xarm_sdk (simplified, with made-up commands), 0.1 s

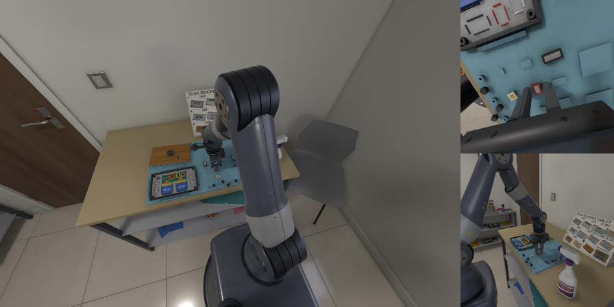R 463 93 27, 0 0 -100, 100 -2 0, 25. Base. Camera 15 135 676, 61 -16 -77, -25 -97 0
arm.set_servo_cartesian([463.1, 92.6, 27.4, -179.8, 0.0, 88.7])
arm.set_gripper_position(191)
base.move(0.0, 0.0, 0.0)

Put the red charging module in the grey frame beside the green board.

arm.set_servo_cartesian([462.8, 93.4, 27.9, -179.8, 0.0, 88.7])
arm.set_gripper_position(67)
base.move(0.0, -0.1, 0.0)
